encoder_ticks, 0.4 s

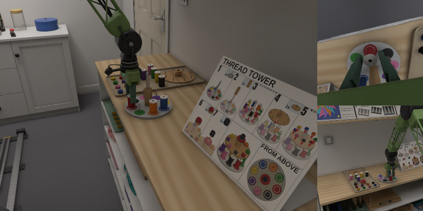R joints 5 39 110 0 31 -5, 803 -68 869, 0 0 -100, 0 100 0, 44. Torso joints 597. Base. Camera 535 -995 1369, 34 81 -48, 92 -39 0
2107,2494,3300,2047,2400,1990,44,597,0,0,2048

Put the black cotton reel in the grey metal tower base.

2107,2485,3297,2047,2412,1990,44,597,0,0,2048
